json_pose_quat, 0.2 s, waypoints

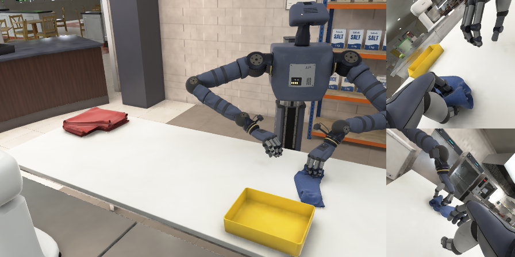R 410 -146 57, 31 35 -88, 59 65 47, 38, tips 15 20 124, 21 73 126, 4 73 125, -13 74 122, -28 76 109. L 497 6 19, 9 -11 -99, -62 77 -14, 19, tips 15 -28 124, 21 -61 126, 4 -62 125, -13 -56 122, -28 -57 109. Base. Camera 1762 -345 783, -91 -12 -41, -11 99 -4
{"right": {"position": [0.410, -0.146, 0.057], "rotation": [0.085, 0.349, 0.906, 0.226], "gripper": 0.038, "thumb": [0.015, 0.020, 0.124], "index": [0.021, 0.073, 0.126], "middle": [0.004, 0.073, 0.125], "ring": [-0.013, 0.074, 0.122], "little": [-0.028, 0.076, 0.109]}, "left": {"position": [0.497, 0.006, 0.019], "rotation": [0.023, -0.331, 0.941, -0.068], "gripper": 0.019, "thumb": [0.015, -0.028, 0.124], "index": [0.021, -0.061, 0.126], "middle": [0.004, -0.062, 0.125], "ring": [-0.013, -0.056, 0.122], "little": [-0.028, -0.057, 0.109]}, "base": [0.000, 0.000, 0.000]}

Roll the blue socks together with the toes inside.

{"right": {"position": [0.411, -0.146, 0.057], "thumb": [0.015, 0.021, 0.125], "middle": [0.004, 0.074, 0.125]}, "left": {"position": [0.495, 0.009, 0.019], "rotation": [0.024, -0.330, 0.940, -0.078], "gripper": 0.016, "thumb": [0.016, -0.029, 0.124], "index": [0.021, -0.058, 0.125], "middle": [0.004, -0.060, 0.125], "ring": [-0.012, -0.054, 0.122], "little": [-0.028, -0.056, 0.109]}}
